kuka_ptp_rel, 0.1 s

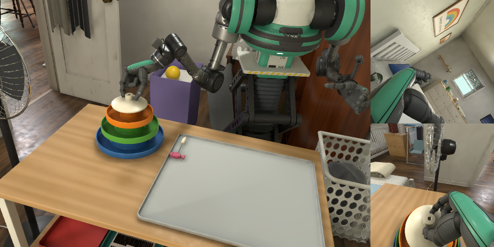R joints 6 8 42 129 157 94 -104, 326 -581 174, 48 -23 -85, -42 -91 1, 19, tips 16 23 124, 16 69 126, 7 45 63, -10 42 56, -22 42 50. L joints -25 14 -7 137 70 -10 34, 411 87 259, 46 -87 17, -88 -47 -4, 96, tips 15 12 123, 21 -106 124, 4 -106 125, -13 -107 122, -28 -104 102. Torso joints 272. Base. Camera 1243 -466 655, -84 7 -54, 4 100 7

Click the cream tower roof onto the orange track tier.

R: PTP_REL {A1 0.35, A2 0.37, A3 0.14, A4 0.45, A5 0.12, A6 0.83, A7 -0.48}
R: GRIP(21.9)
R: SET_thumb({thumb_x -0.2, thumb_y -2.5, thumb_z 0.0})
R: SET_index({index_x 0.0, index_y 4.0, index_z -1.0})
R: SET_middle({middle_x 0.0, middle_y -0.6, middle_z 3.0})
R: SET_ring({ring_x 0.1, ring_y 0.4, ring_z 1.6})
R: SET_little({little_x -0.4, little_y 0.0, little_z 2.1})
